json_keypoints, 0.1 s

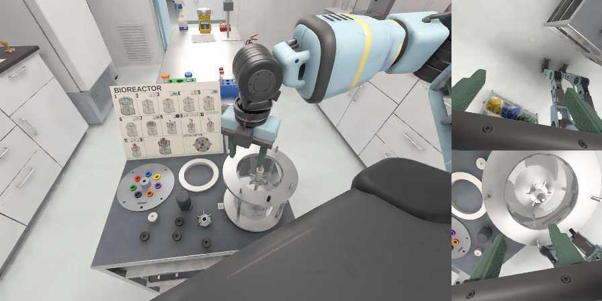R 392 -212 275, 0 -1 -100, -78 -62 0, 60. L 308 410 385, 0 0 -100, 0 -100 0, 110. Base. Head -26 47. Camera 149 -36 618, 61 -30 -73, -44 -90 0
{"right": {"points": [391.5, -211.1, 394.7, 423.2, -187.1, 274.6, 360.4, -236.9, 274.8]}, "left": {"points": [307.7, 410.2, 505.1, 307.7, 345.2, 385.2, 307.6, 475.2, 385.1]}, "base": [0.0, 0.0, 0.000], "head": [-0.461, 0.826]}

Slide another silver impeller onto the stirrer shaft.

{"right": {"points": [396.1, -154.0, 383.1, 429.0, -127.2, 263.0, 363.3, -182.1, 263.3]}, "left": {"points": [308.1, 410.7, 506.1, 308.3, 345.5, 386.2, 308.1, 475.5, 386.0]}, "base": [0.0, 0.1, 0.000]}
